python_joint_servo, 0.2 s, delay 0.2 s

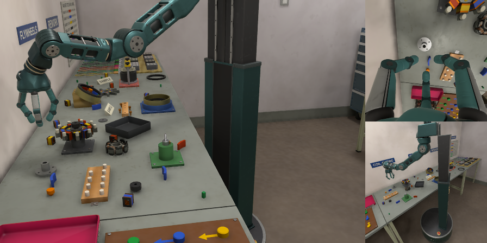R joints -1 52 50 -31 -77 -129, 679 -44 965, 0 0 -100, -64 77 0, 39, tips 0 -28 152, 24 14 153, -24 14 153. Torso joints 719. Base. Camera 965 1040 1321, -58 -74 -34, -78 62 -2
arm.servo_j([-0.017, 0.913, 0.880, -0.538, -1.344, -2.250])
arm.gripper.move(0.039)
arm.move_thumb(0.000, -0.028, 0.152)
arm.move_index(0.024, 0.014, 0.153)
arm.move_middle(-0.024, 0.014, 0.153)
torso.move(0.719)
base.move(0.000, 0.000, 0.000)

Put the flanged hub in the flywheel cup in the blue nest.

arm.servo_j([-0.017, 0.910, 0.872, -0.539, -1.335, -2.244])
arm.move_index(0.025, 0.014, 0.152)
arm.move_middle(-0.025, 0.014, 0.152)
torso.move(0.676)
